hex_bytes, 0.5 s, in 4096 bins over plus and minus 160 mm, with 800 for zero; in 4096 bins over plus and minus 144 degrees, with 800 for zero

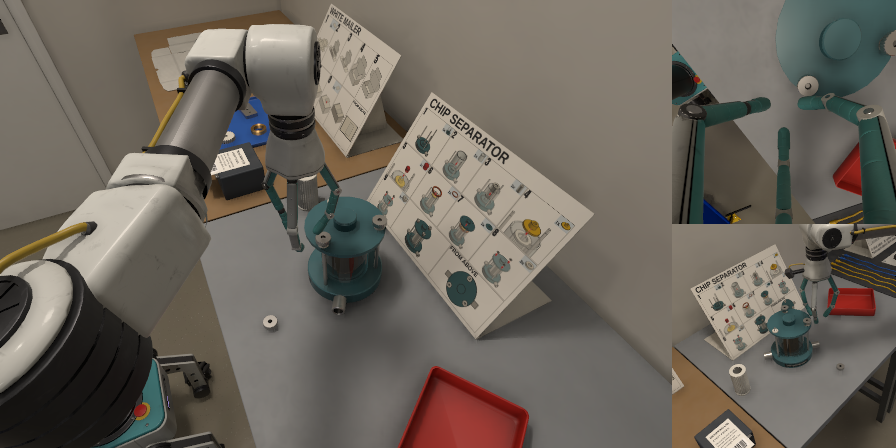R -62 500 462, -1 100 0, 82 1 -58, 37, tips 0 -25 200, 22 12 200, -21 12 200. Base. Camera 705, -1 72 70, 100 1 0

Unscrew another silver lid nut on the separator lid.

8EA8098657FD7FE96DCA3800800800800800800800800800800800800
